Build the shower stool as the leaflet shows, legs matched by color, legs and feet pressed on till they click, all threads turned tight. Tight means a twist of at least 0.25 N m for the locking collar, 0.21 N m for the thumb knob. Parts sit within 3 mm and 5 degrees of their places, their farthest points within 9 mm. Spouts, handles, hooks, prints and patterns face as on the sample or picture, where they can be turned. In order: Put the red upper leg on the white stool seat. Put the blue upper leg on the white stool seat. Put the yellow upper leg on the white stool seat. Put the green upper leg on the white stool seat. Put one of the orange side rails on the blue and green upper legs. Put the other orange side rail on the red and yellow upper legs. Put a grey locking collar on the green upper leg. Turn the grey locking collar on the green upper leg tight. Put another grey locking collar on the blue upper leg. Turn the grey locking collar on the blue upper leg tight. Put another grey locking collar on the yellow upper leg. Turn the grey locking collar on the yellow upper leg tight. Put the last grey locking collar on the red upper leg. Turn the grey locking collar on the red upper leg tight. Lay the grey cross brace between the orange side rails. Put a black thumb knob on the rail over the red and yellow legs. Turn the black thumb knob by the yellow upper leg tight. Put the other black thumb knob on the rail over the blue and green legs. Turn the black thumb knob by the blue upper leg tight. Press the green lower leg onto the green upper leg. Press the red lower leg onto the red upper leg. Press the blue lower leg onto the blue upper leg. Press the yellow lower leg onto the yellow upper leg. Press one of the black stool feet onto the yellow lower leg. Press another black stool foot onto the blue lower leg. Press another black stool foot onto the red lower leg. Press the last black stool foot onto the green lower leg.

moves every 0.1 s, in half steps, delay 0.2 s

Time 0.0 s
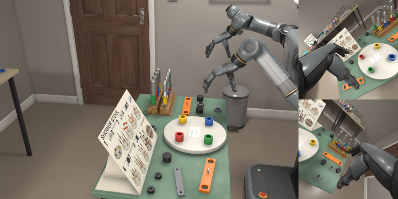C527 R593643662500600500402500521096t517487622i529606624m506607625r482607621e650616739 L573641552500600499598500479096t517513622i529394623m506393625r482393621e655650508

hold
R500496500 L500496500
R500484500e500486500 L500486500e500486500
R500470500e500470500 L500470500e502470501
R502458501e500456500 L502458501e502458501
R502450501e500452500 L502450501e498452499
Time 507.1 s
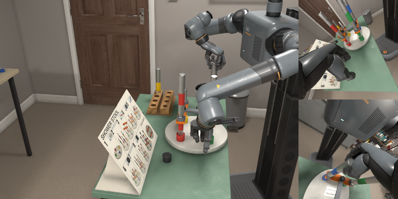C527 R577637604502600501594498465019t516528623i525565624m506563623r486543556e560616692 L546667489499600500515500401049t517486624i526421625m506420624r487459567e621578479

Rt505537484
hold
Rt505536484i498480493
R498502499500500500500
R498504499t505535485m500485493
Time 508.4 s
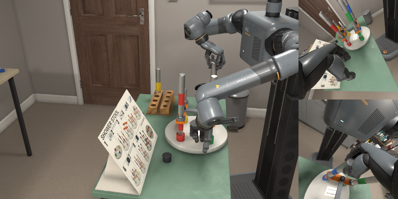C527 R576636604502600502594499465020t516528623i525565625m506564624r486543556e560616692 L545667489500600500515500401049t517486624i526421625m506420624r487459567e621578479

R501494498t500503499i500498499m500499499
R500496500t500499500i500501500m500501500
Ri500501500m500501500
Rt500499500i500501500m500502500
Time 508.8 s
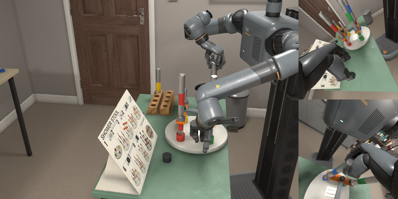C527 R576636604502600502594498465022t516527623i525566625m506565624r486543556e560616692 L545667489500600500515500401049t517486624i526421625m506420624r487459567e621578479

Rt500498500i500502500m500502500
R500490500t500493500i501507500m500507500r500499503
R502468501t500490500i501510499m500510500r500499505
R499446504t501493500i501507499r500499505
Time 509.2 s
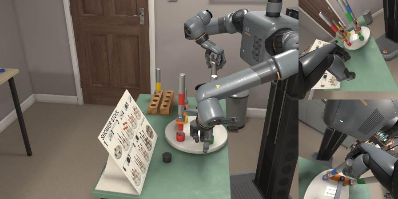C527 R576635604502600502594499465027t516525623i525569625m506567624r486543556e560616692 L545667489500600500515500401049t517486624i526421625m506420624r487459567e621578479

R492432512i500503500r500499506
R480440532500504500500r500499505
R459474559500510500500r500499504
R444508581501516498500
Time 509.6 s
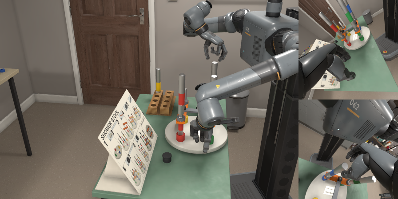C527 R575623606502600501593499464044t517517623i526577625m506577624r487541563e557611690 L545667489500600500515500401049t517486624i526421625m506420624r487459567e621578479

R442526589500524500500
R442534589500530500500e574490581
R443536585502530501500
R444536581502530501500
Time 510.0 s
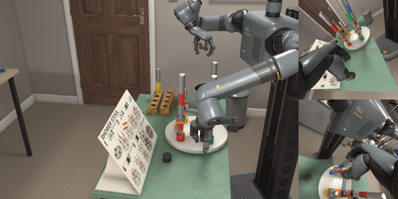C527 R563625623502600500587498451044t517516623i526577625m506577624r487540566e567610704 L545667489500600500515500401049t517486624i526421625m506420624r487459567e621578479

R442536581501530502500
R443538583501530502500
R443538583502530501500
R443538583502530501500
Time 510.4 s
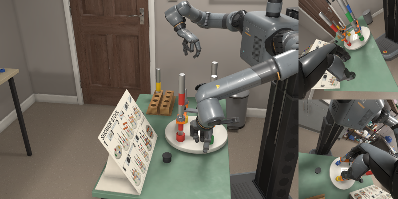C527 R550633640502600500573498432044t517516623i526577625m506577624r487540566e583607718 L545667489500600500515500401049t517486624i526421625m506420624r487459567e621578479

R444536581501530502500
R444536581501530502500e533484516
R444536581501530502500
R444536581501530502500
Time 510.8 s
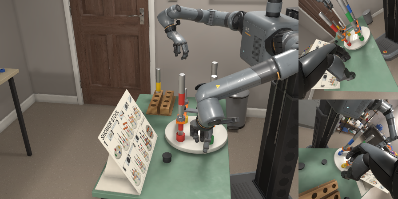C527 R538641659502600500556499417044t517516623i526577625m506577624r487540566e592605724 L545667489500600500515500401049t517486624i526421625m506420624r487459567e621578479

R441538582502530501500
R444540581502530501500
R444542579501530502500
R448544576501528502500
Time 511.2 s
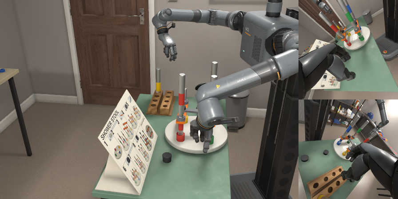C527 R525649676502600500535499406044t517516623i526577625m506577624r487540566e596604725 L545667489500600500515500401049t517486624i526421625m506420624r487459567e621578479

R452546567502520501500
R460544555502512501500
R474540536
R486530519499502502500
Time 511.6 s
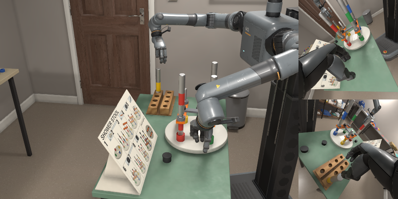C527 R514659692501600500518500402044t517516623i526577625m506577624r487540566e594609723 L545667489500600500515500401049t517486624i526421625m506420624r487459567e621578479

R494516505
hold
R501498498502500501500
R500498500
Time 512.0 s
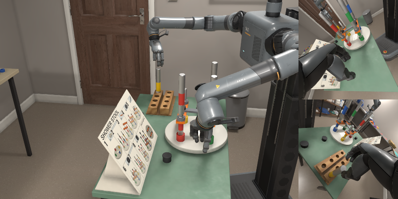C527 R511665696500600499516499401044t517516623i526577625m506577624r487540566e591613721 L545667489500600500515500401049t517486624i526421625m506420624r487459567e621578479

R498506501
R495522503
R493534502
R496540499e494510494
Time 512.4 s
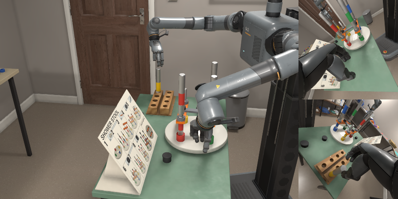C527 R511666696500600500516500401044t517516623i526577625m506577624r487540566e591613721 L545667489500600500515500401049t517486624i526421625m506420624r487459567e621578479

R498540499
R500536500
R502532501
R502526501
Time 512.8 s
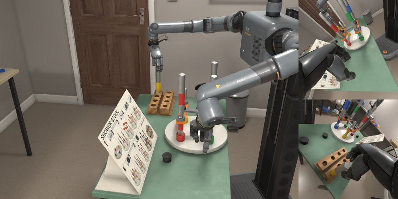C527 R510674696500600500516500401044t517516623i526577625m506577624r487540566e589615720 L545667489500600500515500401049t517486624i526421625m506420624r487459567e621578479

R500518500
R500508500
hold
hold
